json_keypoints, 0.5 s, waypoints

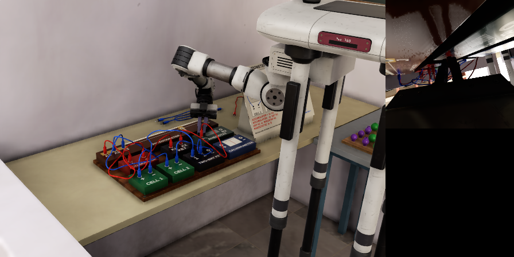R 609 -81 865, -42 68 -60, -85 -52 0, 10. Base. Camera -393 1315 1676, 54 -72 -42, -79 -61 3
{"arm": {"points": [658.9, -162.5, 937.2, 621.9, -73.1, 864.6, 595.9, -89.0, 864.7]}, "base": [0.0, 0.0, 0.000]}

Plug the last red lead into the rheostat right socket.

{"arm": {"points": [662.4, -167.9, 944.0, 630.8, -76.0, 870.3, 593.8, -98.8, 870.7]}, "base": [-0.2, -0.3, 0.000]}
